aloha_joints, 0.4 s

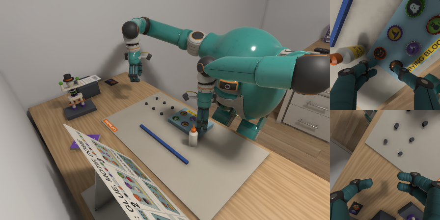R joints 100 96 -55 118 108 -98 9, 424 -322 119, -1 0 -100, 76 65 -1, 47, tips 0 -33 129, 12 32 130, -12 32 130. L joints 130 55 -89 126 -83 82 -48, 399 80 47, 13 9 -99, -81 -56 -16, 34, tips 0 26 145, 12 -25 146, -12 -25 146. Torso joints 383. Base. Camera 880 443 557, -51 -63 -59, -75 66 -5
[2.274, 0.968, -1.556, 2.200, -1.448, 1.432, -0.839, 0.27, 0.000, 0.026, 0.145, 0.012, -0.025, 0.146, -0.012, -0.025, 0.146, 1.753, 1.681, -0.958, 2.056, 1.888, -1.714, 0.152, 0.38, 0.000, -0.033, 0.129, 0.012, 0.032, 0.130, -0.012, 0.032, 0.130, 0.383, 0.000, 0.000, 0.000]

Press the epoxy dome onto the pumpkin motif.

[2.259, 0.963, -1.565, 2.200, -1.467, 1.424, -0.835, 0.28, 0.000, 0.027, 0.145, 0.012, -0.025, 0.146, -0.012, -0.025, 0.146, 1.753, 1.678, -0.958, 2.054, 1.887, -1.716, 0.152, 0.38, 0.000, -0.033, 0.129, 0.012, 0.032, 0.130, -0.012, 0.032, 0.130, 0.382, 0.000, 0.000, 0.000]
